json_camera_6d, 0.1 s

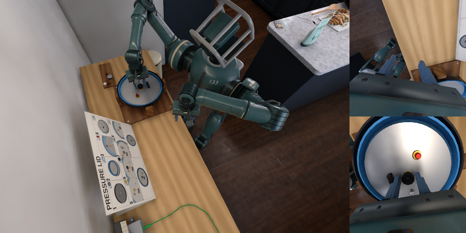R -200 -179 971, -3 48 88, -93 32 -20, 40. L 45 13 796, -3 47 88, -99 -12 3, 60. Base. Camera 901, 3 -47 -88
{"right": {"position": [-0.200, -0.179, 0.971], "rotation": [0.371, 0.821, -0.434, -0.928, 0.315, -0.198], "gripper": 0.040}, "left": {"position": [0.045, 0.013, 0.796], "rotation": [-0.118, 0.873, -0.473, -0.993, -0.118, 0.029], "gripper": 0.060}, "base": [0.000, 0.000, 0.000]}

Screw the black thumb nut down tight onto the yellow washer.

{"right": {"position": [-0.201, -0.179, 0.971], "rotation": [0.715, 0.624, -0.317, -0.699, 0.621, -0.353], "gripper": 0.040}, "left": {"position": [0.045, 0.014, 0.796], "rotation": [-0.118, 0.874, -0.471, -0.993, -0.118, 0.029], "gripper": 0.060}, "base": [0.000, 0.000, 0.000]}
